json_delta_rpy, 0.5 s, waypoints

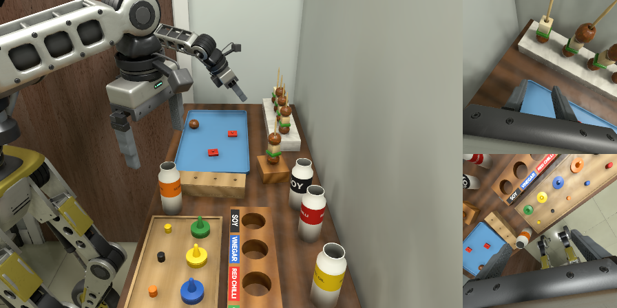R 497 -100 261, 1 9 -100, -24 -97 -9, 110. L 496 530 92, 50 30 -81, 51 -86 0, 45. Base. Camera 743 -558 551, -21 82 -53, 97 25 0

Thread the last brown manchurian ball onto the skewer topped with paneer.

{"left": {"position": {"x": -131.9, "y": -116.1, "z": -33.8}, "rotation": {"roll": -0.3, "pitch": 0.3, "yaw": 5.6}}}
